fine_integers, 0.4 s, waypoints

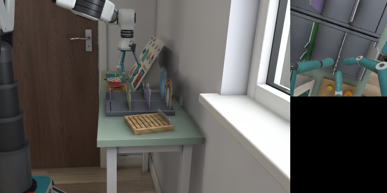R 518 153 898, 0 -1 -100, -99 13 0, 23, tips 0 -18 199, 16 9 199, -15 9 199. Camera 529 -1184 1234, 6 95 -30, 100 -5 3
51780,15320,89834,20622,-23616,62,2345,0,-1845,19904,1557,909,19934,-1539,914,19929

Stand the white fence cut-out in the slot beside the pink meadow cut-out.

51473,15938,86182,23044,-21391,79,2321,0,-1906,19900,1531,925,19936,-1514,930,19933
